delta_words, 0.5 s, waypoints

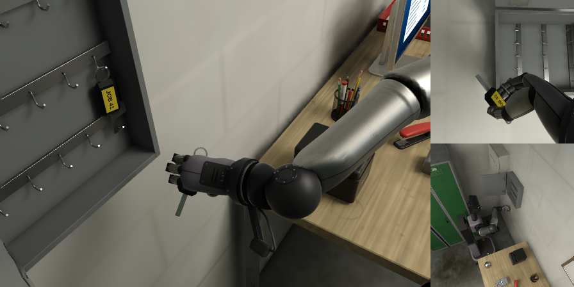R -72 459 432, -31 67 68, -91 -41 0, 29, tips 13 15 105, 18 58 105, 4 56 105, -10 55 102. Camera 868, -4 66 75, 100 6 0

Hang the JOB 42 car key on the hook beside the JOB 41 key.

R left 39 up 91 near 26 tipaway 27 ccw 25 tipleft 1 close 15t499516497i500492498m500496498r500497499
